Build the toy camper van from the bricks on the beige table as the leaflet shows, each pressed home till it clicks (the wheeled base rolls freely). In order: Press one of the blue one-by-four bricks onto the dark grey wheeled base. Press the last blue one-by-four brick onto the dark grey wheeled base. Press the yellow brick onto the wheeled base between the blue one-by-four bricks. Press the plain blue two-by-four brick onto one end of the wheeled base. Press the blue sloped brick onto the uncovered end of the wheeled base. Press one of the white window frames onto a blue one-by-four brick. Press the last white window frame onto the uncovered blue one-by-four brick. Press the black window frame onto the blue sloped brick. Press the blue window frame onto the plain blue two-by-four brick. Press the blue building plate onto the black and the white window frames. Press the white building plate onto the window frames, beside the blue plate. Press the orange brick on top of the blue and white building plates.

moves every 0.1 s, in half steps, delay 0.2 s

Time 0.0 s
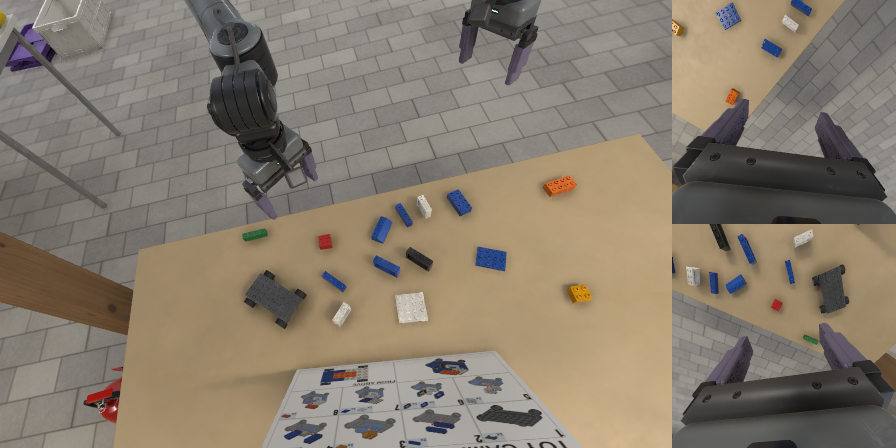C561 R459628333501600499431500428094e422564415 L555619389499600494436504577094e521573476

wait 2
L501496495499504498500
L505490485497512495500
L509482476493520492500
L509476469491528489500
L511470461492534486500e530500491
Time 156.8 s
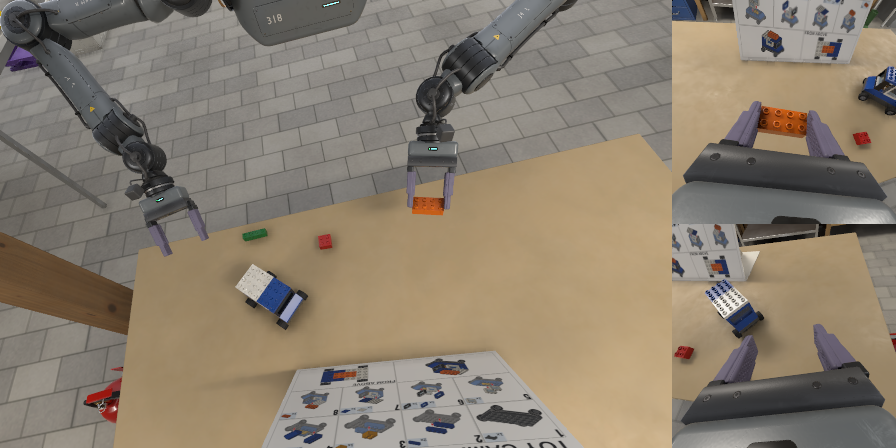C561 R387665328530557424407500463079e319589430 L521659338487559420401500517062e598609434

L397492468500514500500
L396494467500514500500
L396496467500514500500
L396496467500514500500
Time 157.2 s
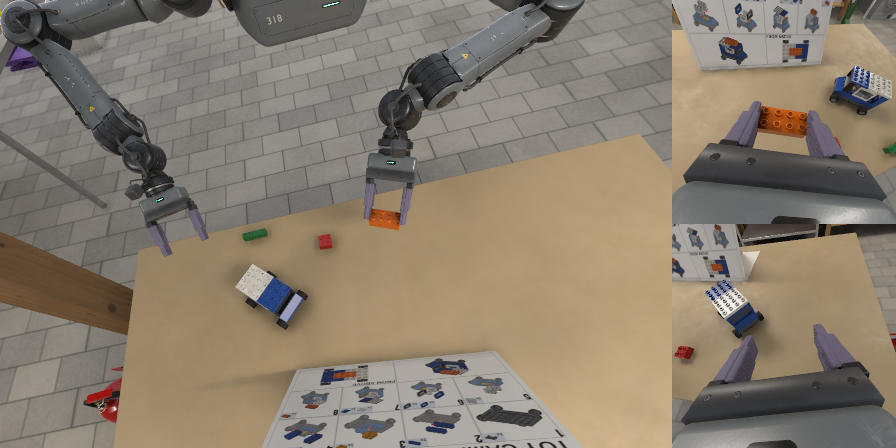C561 R387665328530557424407500463079e319589430 L498657331478559422404500527062e585612417

L396498467500514500500e426498442
L397500468501514502500
L396502467500514500500
L398506466500514500500
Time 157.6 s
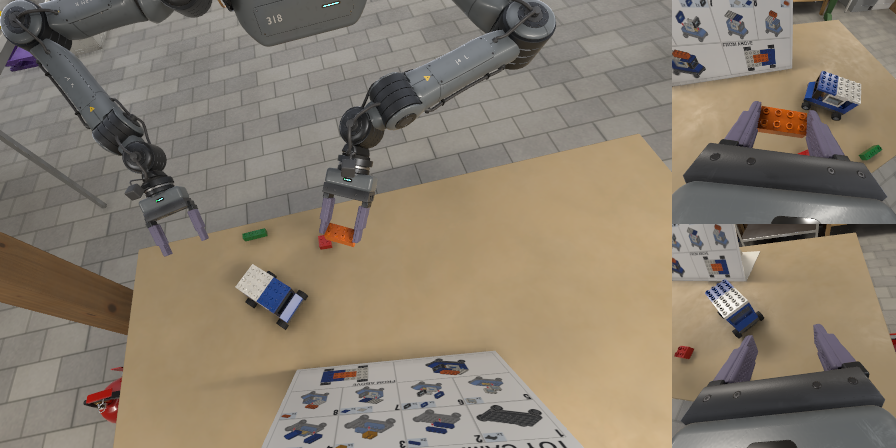C561 R387665328530557424407500463079e319589430 L475656323470559425407500537062e569614403

L399508465498514501500
L402512465498512501500
L419516469500510500500
L436518475500510500500
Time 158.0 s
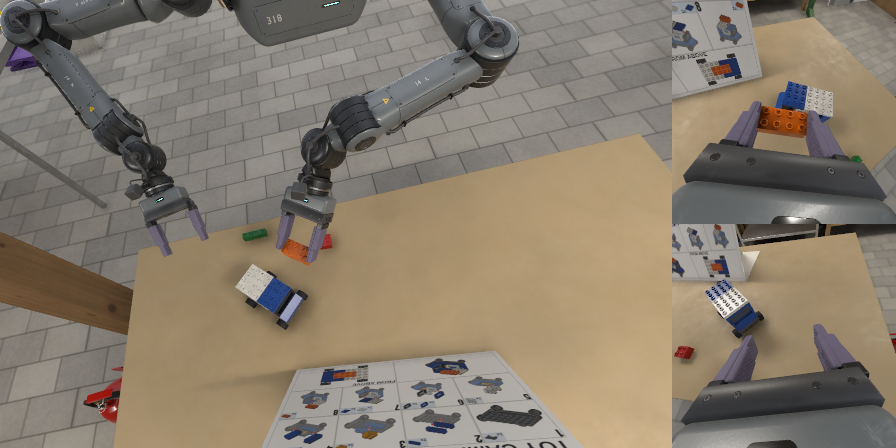C561 R387665328530557424407500463079e319589430 L452657315462559429412500547062e551614393

L461518481500508500500
L479516489
L491512493500502500500
L496508498
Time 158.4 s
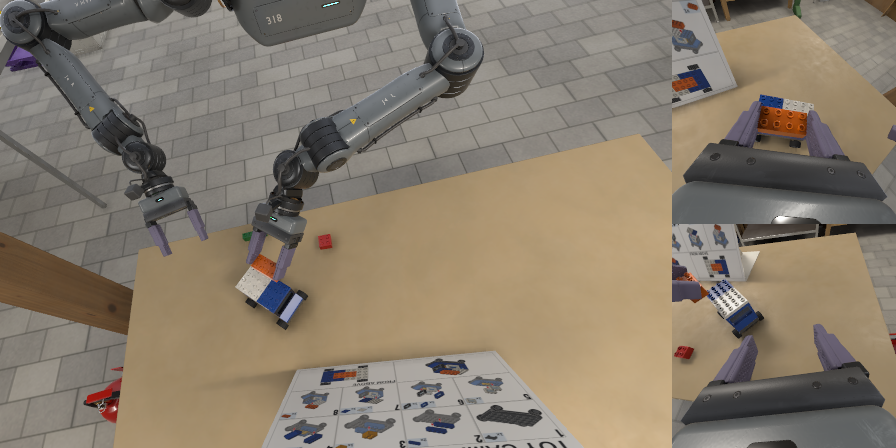C561 R387665328530557424407500463079e319589430 L437661309457559432415500553062e537614390

L499504498
hold
hold
hold
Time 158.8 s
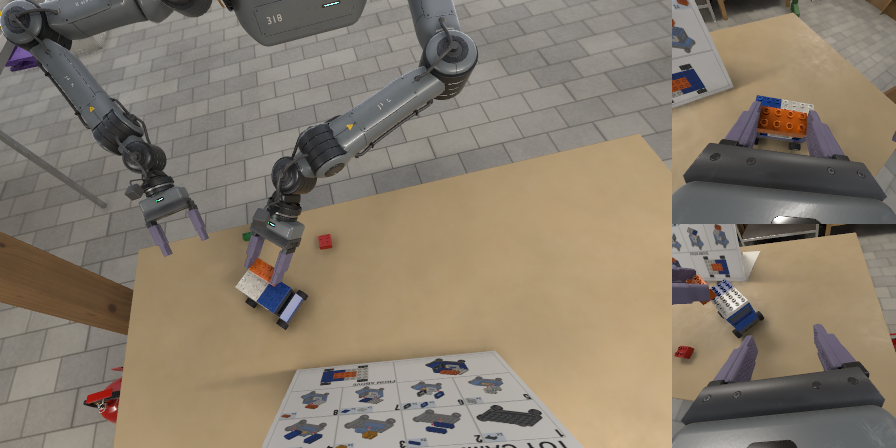C561 R387665328530557424407500463079e319589430 L435663308456559432416500554062e535614390

hold
L501500497
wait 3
L490506483498500501500
L482514466497498502500
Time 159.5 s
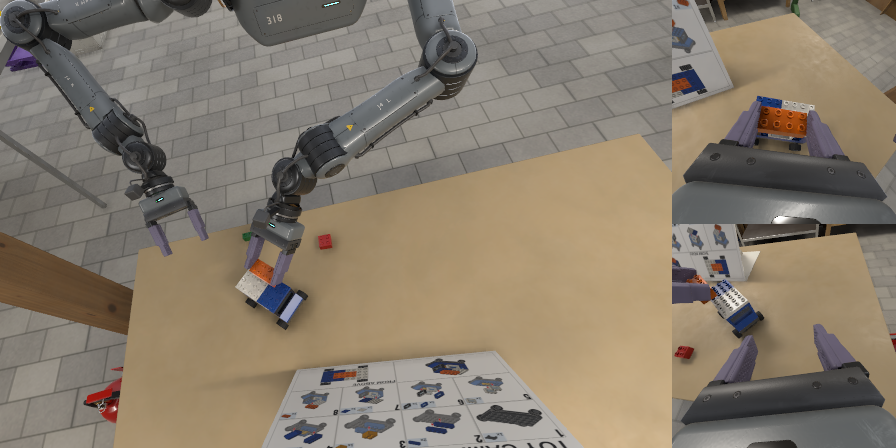C561 R387665328530557424407500463079e319589430 L436663308456559432416500554062e535614390

L483516471
L491516485
L499516494
L502514499
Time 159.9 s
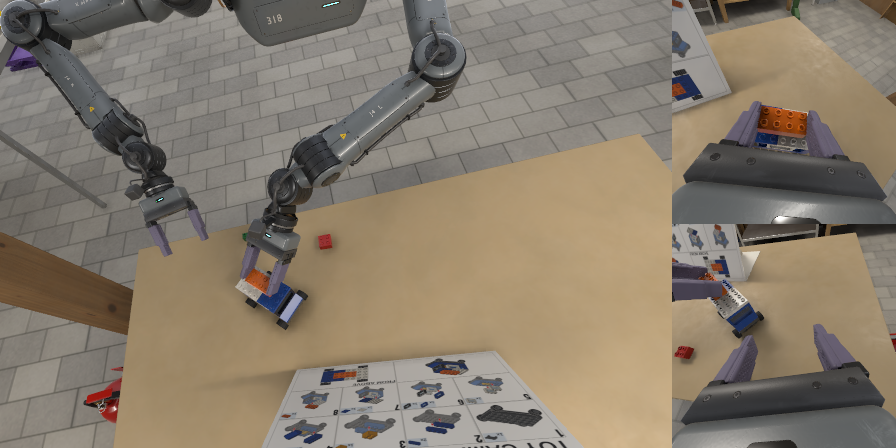C561 R387665328530557424407500463079e319589430 L433665303457558431415500553062e529615389

L500508500
L500504500
L500504500
L500504500
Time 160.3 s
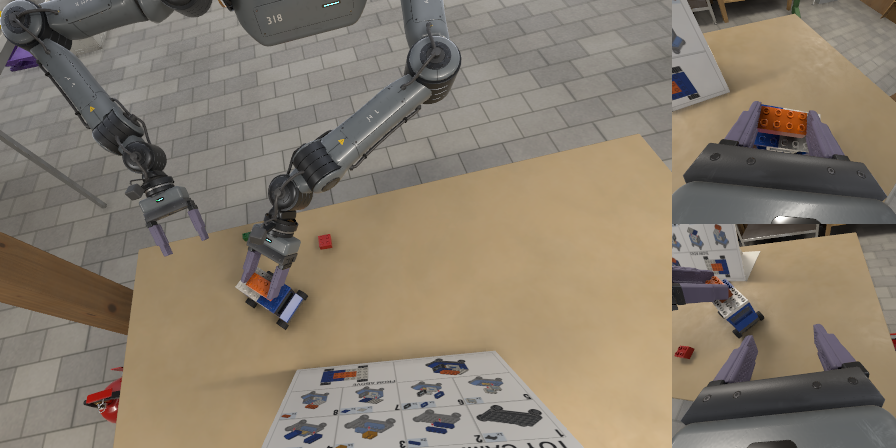C561 R387665328530557424407500463079e319589430 L432668302457558431415500553062e528616389

L500504500
L501506502
L502514503502500499500
L503524505503500498500
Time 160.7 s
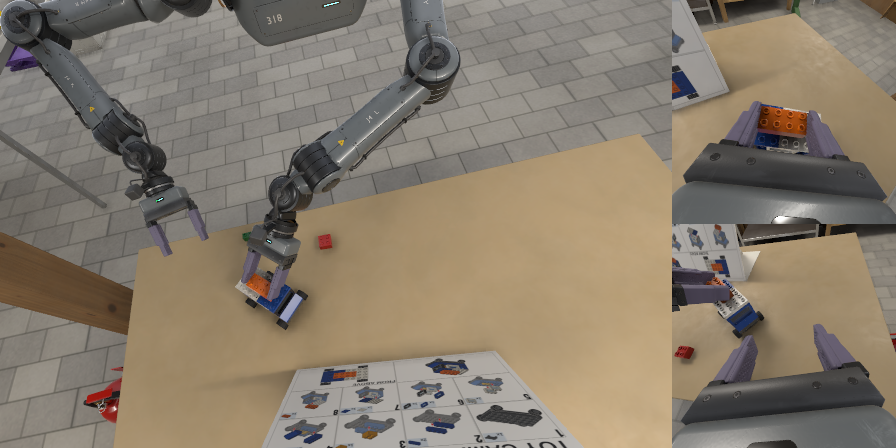C561 R387665328530557424407500463079e319589430 L432669302456558431415500553062e528616390

L504534507504500495500
L505540509504500495500
L505536509
hold
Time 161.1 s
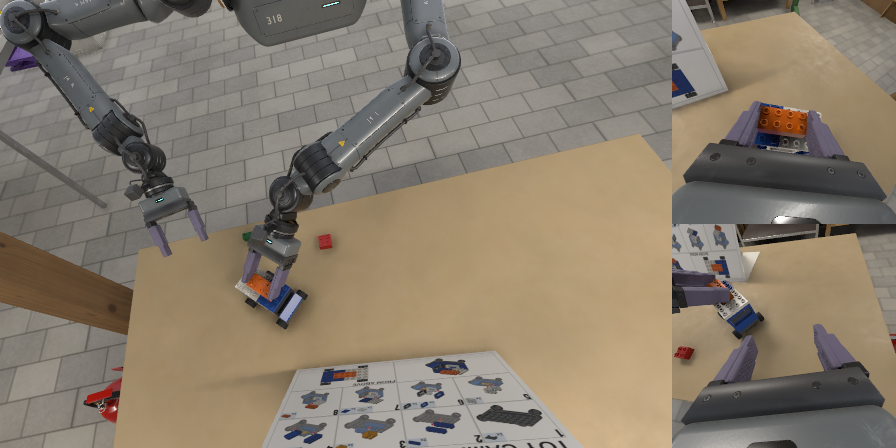C561 R387665328530557424407500463079e319589430 L432670302456558431416500554062e528617390

hold
hold
hold
L502518503503500498500
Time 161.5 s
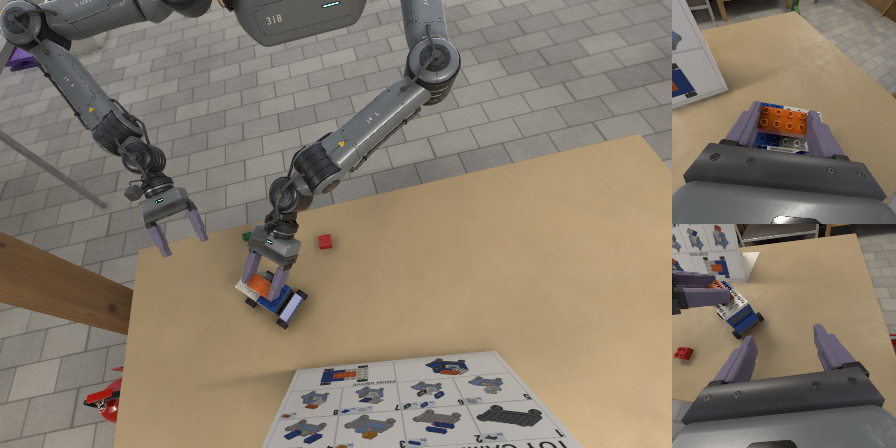C561 R387665328530557424407500463079e319589430 L432670302456558431416500554062e528617390

L500504500500500500513
L500500500
hold
hold
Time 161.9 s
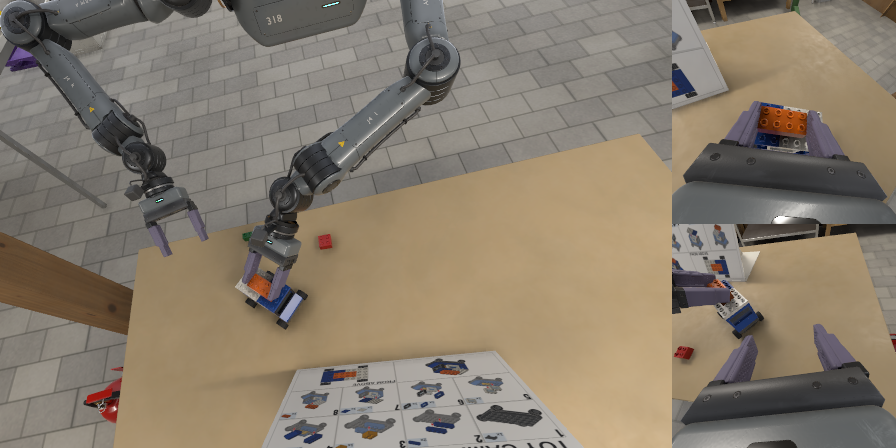C561 R387665328530557424407500463079e319589430 L432670302456558431416500554062e528617390

L500496500
L498484501
L501468502500500500510
L508452509
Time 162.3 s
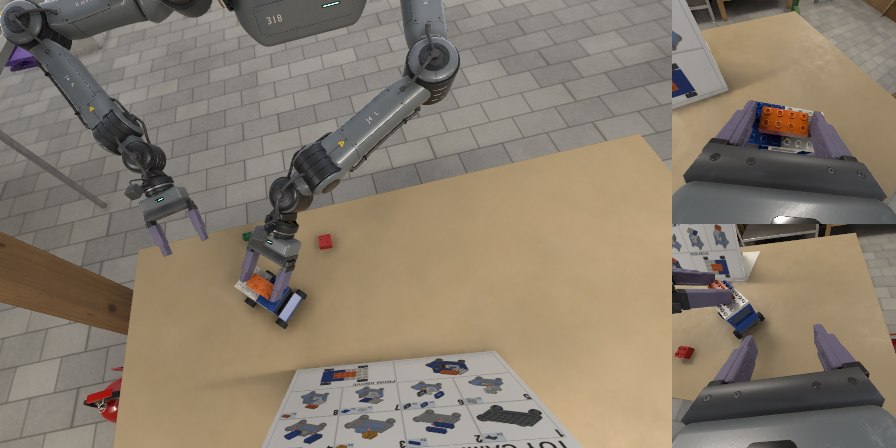C561 R387665328530557424407500463079e319589430 L432670302456558431416500554075e528616390

L514442520502500499509
L523444535
L530450545502500499500
L531466547502500499500
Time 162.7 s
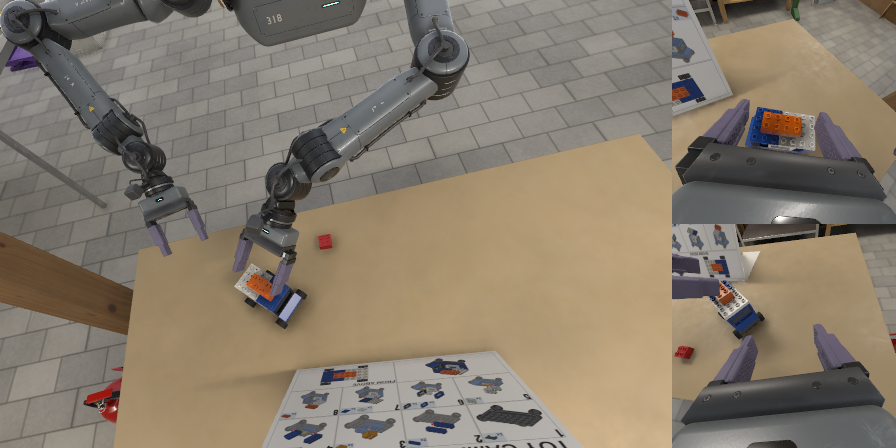C561 R387665328530557424407500463079e319589430 L434660305456559432416500554094e532613389

L526482543
L519498531502500499500
L511506519
L503506510502500499500
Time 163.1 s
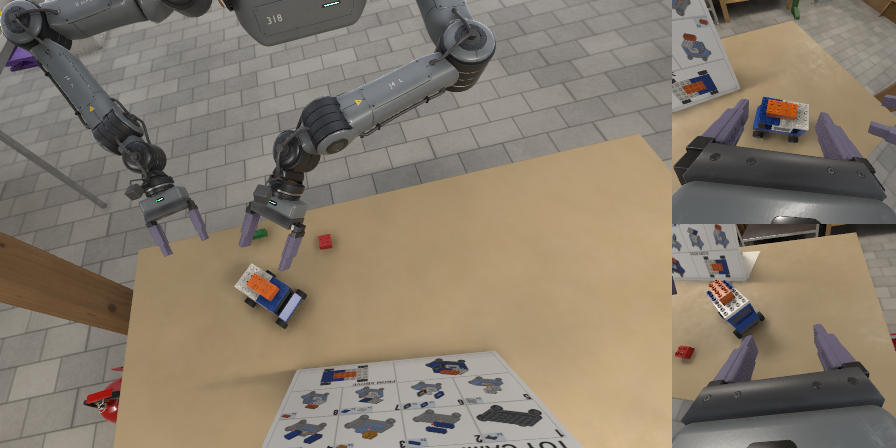C561 R387665328530557424407500463079e319589430 L440652315457559432416500554094e542611390

hold
hold
hold
hold
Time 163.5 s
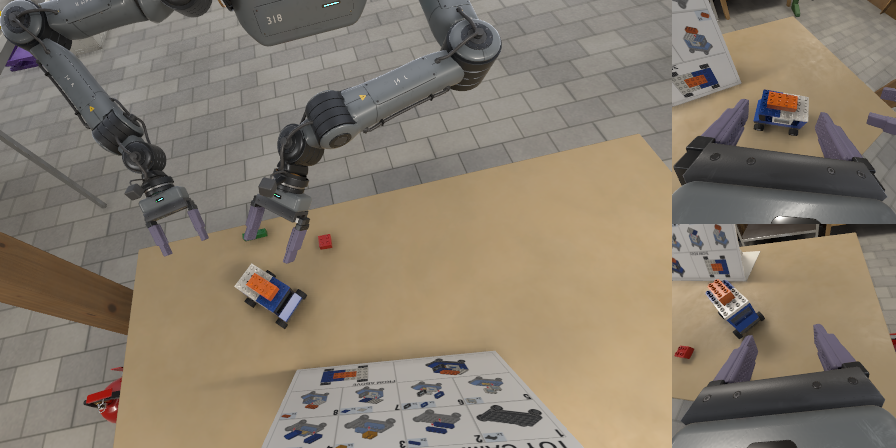C561 R387665328530557424407500463079e319589430 L441652317457560433416500554094e544611390

hold
hold
hold
hold
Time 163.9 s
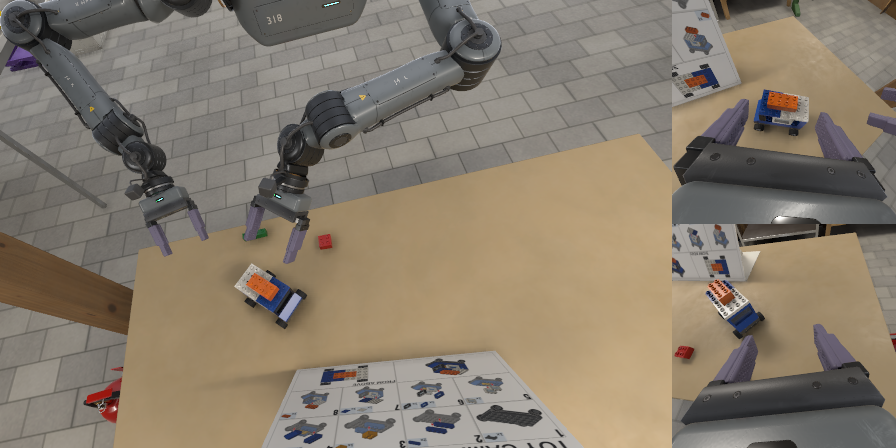C561 R387665328530557424407500463079e319589430 L441652317457560433416500554094e544611390

hold
hold
hold
hold
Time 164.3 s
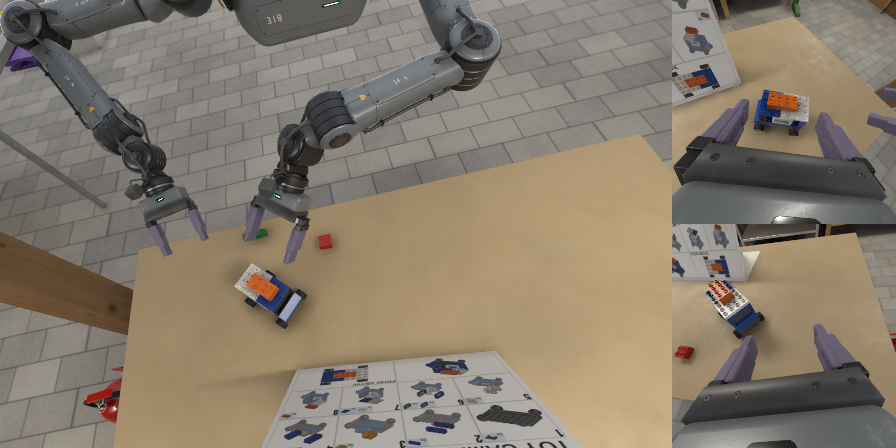C561 R387665328530557424407500463079e319589430 L441652317457560433416500554094e544611390

done
